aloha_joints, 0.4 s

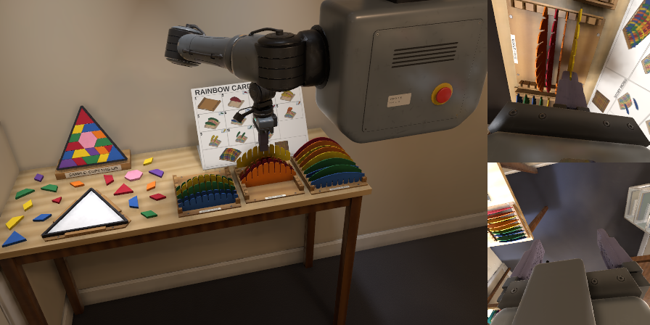R joints -26 136 17 101 -65 36 127, 465 -438 412, 0 0 -100, 0 -100 0, 94. L joints 86 34 -113 102 -66 -8 66, 440 177 116, 0 0 -100, 100 -2 0, 1. Torso joints 655. Base. Camera -777 506 840, 83 -18 -53, -23 -97 -4
[1.503, 0.602, -1.965, 1.784, -1.159, -0.143, 1.148, 0.01, -0.450, 2.367, 0.303, 1.761, -1.131, 0.629, 2.214, 1.00, 0.655, 0.000, 0.000, 0.000]

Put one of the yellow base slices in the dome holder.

[1.471, 0.587, -1.972, 1.754, -1.132, -0.163, 1.131, 0.00, -0.450, 2.366, 0.302, 1.761, -1.130, 0.629, 2.214, 1.00, 0.655, 0.000, 0.000, 0.000]
